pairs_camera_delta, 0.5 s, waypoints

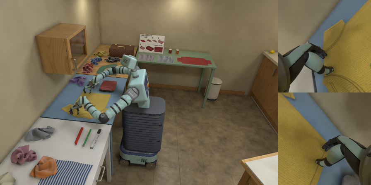R -578 3 2211, -7 84 53, -99 -12 4, 39, tips 12 13 104, 18 65 105, 4 65 105. L -616 202 1894, -7 84 53, 99 11 -5, 40, tips 12 -12 104, 18 -65 105, 4 -65 105. Base. Camera 1227, 5 -84 -54

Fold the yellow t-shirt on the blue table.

R: position x=+0 y=+3 z=+2 rotation rx=+0.1 ry=-0.1 rz=+0.2 grip=-25 thumb thumb_x=+0 thumb_y=+6 thumb_z=+0 index index_x=+0 index_y=-8 index_z=+0 middle middle_x=+0 middle_y=-10 middle_z=+0 | L: position x=-1 y=+3 z=+2 rotation rx=+0.1 ry=-0.2 rz=+0.1 grip=-26 thumb thumb_x=+0 thumb_y=-7 thumb_z=+0 index index_x=+0 index_y=+9 index_z=+0 middle middle_x=+0 middle_y=+10 middle_z=+0 | base forward=+0 left=+0 turn_left=+0.0
